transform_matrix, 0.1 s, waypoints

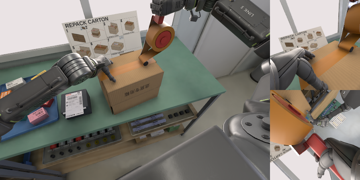R 561 -313 1229, 92 37 -10, -38 92 -13, 2, tips -20 10 97, 14 25 73, 4 25 68, -8 20 64, -14 22 67. L 512 -119 1027, -2 -51 -86, -97 21 -10, 81, tips 14 10 102, 18 -87 105, 4 -89 105, -11 -92 102, -23 -88 86. Base. Head -26 53. Camera 115 -33 1420, 54 -26 -80, -44 -90 0
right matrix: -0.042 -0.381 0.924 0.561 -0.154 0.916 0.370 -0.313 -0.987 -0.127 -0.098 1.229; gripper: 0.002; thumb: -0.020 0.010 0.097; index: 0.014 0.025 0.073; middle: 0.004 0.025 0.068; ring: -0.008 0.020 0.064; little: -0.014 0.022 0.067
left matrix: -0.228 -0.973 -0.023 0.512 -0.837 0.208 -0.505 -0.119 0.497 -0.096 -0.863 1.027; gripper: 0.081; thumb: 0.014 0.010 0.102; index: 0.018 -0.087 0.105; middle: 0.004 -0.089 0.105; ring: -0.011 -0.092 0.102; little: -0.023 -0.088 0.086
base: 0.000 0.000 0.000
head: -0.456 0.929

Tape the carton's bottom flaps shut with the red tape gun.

right matrix: -0.040 -0.380 0.924 0.562 -0.191 0.911 0.367 -0.292 -0.981 -0.162 -0.109 1.226; gripper: 0.000; thumb: -0.023 0.026 0.096; index: 0.013 0.023 0.072; middle: 0.005 0.024 0.064; ring: -0.008 0.017 0.057; little: -0.007 0.022 0.060
left matrix: -0.224 -0.974 -0.029 0.513 -0.836 0.208 -0.507 -0.120 0.500 -0.089 -0.861 1.018; gripper: 0.071; thumb: 0.010 0.007 0.103; index: 0.018 -0.088 0.105; ring: -0.013 -0.084 0.104
